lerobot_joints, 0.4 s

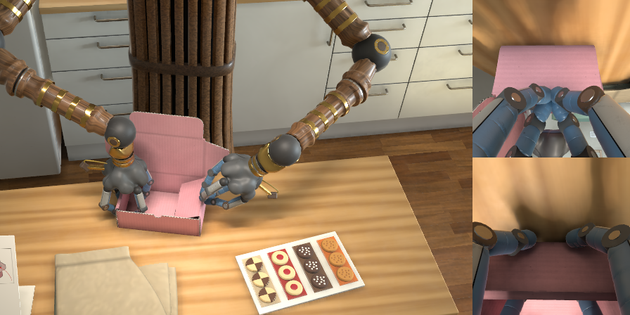R joints 35 71 -115 101 65 -70 -58, 582 -77 870, 0 2 -100, -69 73 1, 58, tips 0 -39 178, 39 0 179, 0 39 178, -39 0 179. L joints 67 59 -105 100 96 -60 -111, 595 149 947, -3 -68 -73, 73 48 -48, 2, tips 0 11 179, 11 0 180, -1 -11 180, -12 0 180. Torso joints 488. Base. Camera 1837 226 2365, -70 0 -71, -5 100 5
{"right_j1.pos": 34.6, "right_j2.pos": 70.8, "right_j3.pos": -114.6, "right_j4.pos": 101.5, "right_j5.pos": 65.0, "right_j6.pos": -70.3, "right_j7.pos": -58.2, "right_grip.pos": 30, "right_thumb_x.pos": 0.0, "right_thumb_y.pos": -39.0, "right_thumb_z.pos": 178.2, "right_index_x.pos": 38.8, "right_index_y.pos": 0.1, "right_index_z.pos": 179.3, "right_middle_x.pos": 0.3, "right_middle_y.pos": 38.7, "right_middle_z.pos": 178.5, "right_ring_x.pos": -38.9, "right_ring_y.pos": 0.0, "right_ring_z.pos": 178.6, "left_j1.pos": 66.9, "left_j2.pos": 59.4, "left_j3.pos": -105.0, "left_j4.pos": 100.5, "left_j5.pos": 95.9, "left_j6.pos": -59.6, "left_j7.pos": -111.2, "left_grip.pos": 1, "left_thumb_x.pos": 0.0, "left_thumb_y.pos": 10.8, "left_thumb_z.pos": 179.5, "left_index_x.pos": 11.0, "left_index_y.pos": -0.5, "left_index_z.pos": 180.0, "left_middle_x.pos": -0.6, "left_middle_y.pos": -11.0, "left_middle_z.pos": 180.3, "left_ring_x.pos": -11.8, "left_ring_y.pos": 0.2, "left_ring_z.pos": 180.4, "t1.pos": 488.4, "forward.pos": 0.0, "left.pos": 0.0, "turn_left.pos": 0.0}

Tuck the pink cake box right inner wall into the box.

{"right_j1.pos": 33.8, "right_j2.pos": 70.4, "right_j3.pos": -115.3, "right_j4.pos": 100.6, "right_j5.pos": 64.4, "right_j6.pos": -70.8, "right_j7.pos": -57.8, "right_grip.pos": 34, "right_thumb_x.pos": 0.0, "right_thumb_y.pos": -38.5, "right_thumb_z.pos": 178.6, "right_index_x.pos": 39.3, "right_index_y.pos": 0.3, "right_index_z.pos": 179.2, "right_middle_x.pos": 4.1, "right_middle_y.pos": 47.7, "right_middle_z.pos": 182.4, "right_ring_x.pos": -47.2, "right_ring_y.pos": -2.0, "right_ring_z.pos": 182.3, "left_j1.pos": 59.8, "left_j2.pos": 66.8, "left_j3.pos": -106.9, "left_j4.pos": 105.9, "left_j5.pos": 83.5, "left_j6.pos": -61.1, "left_j7.pos": -92.8, "left_grip.pos": 0, "left_thumb_x.pos": 0.0, "left_thumb_y.pos": 6.1, "left_thumb_z.pos": 176.7, "left_index_x.pos": 4.4, "left_index_y.pos": -1.2, "left_index_z.pos": 175.8, "left_middle_x.pos": 0.0, "left_middle_y.pos": -3.7, "left_middle_z.pos": 175.8, "left_ring_x.pos": -3.6, "left_ring_y.pos": 0.2, "left_ring_z.pos": 176.6, "t1.pos": 487.4, "forward.pos": 0.1, "left.pos": 0.0, "turn_left.pos": 0.0}
